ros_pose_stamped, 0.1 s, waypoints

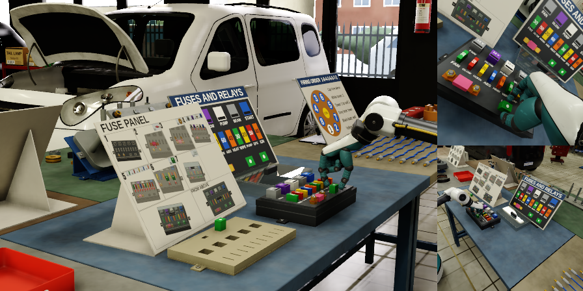R 502 -527 70, 3 0 -100, 98 -21 3, 13, tips 15 27 124, 15 66 125, 7 45 64, -10 42 57, -22 41 52. Base. Camera 210 970 457, 37 -91 -19, -92 -38 1
pose: {position: {x: 0.5021, y: -0.5273, z: 0.0703}, orientation: {x: 0.779, y: 0.627, z: 0.012, w: 0.007}}
gripper: {position: 0.0129}
thumb: {thumb_x: 0.0146, thumb_y: 0.0274, thumb_z: 0.1241}
index: {index_x: 0.0152, index_y: 0.0662, index_z: 0.1253}
middle: {middle_x: 0.0066, middle_y: 0.0445, middle_z: 0.0639}
ring: {ring_x: -0.0104, ring_y: 0.0416, ring_z: 0.0571}
little: {little_x: -0.0221, little_y: 0.0408, little_z: 0.0524}
base: {forward: 0.0000, left: 0.0000, turn_left: 0.000}

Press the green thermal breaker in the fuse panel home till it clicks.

pose: {position: {x: 0.5014, y: -0.5254, z: 0.0863}, orientation: {x: 0.780, y: 0.626, z: 0.011, w: 0.005}}
gripper: {position: 0.0161}
thumb: {thumb_x: 0.0146, thumb_y: 0.0258, thumb_z: 0.1241}
index: {index_x: 0.0146, index_y: 0.0689, index_z: 0.1253}
middle: {middle_x: 0.0066, middle_y: 0.0437, middle_z: 0.0695}
ring: {ring_x: -0.0103, ring_y: 0.0405, ring_z: 0.0622}
little: {little_x: -0.0216, little_y: 0.0399, little_z: 0.0564}
base: {forward: 0.0002, left: 0.0001, turn_left: -0.001}
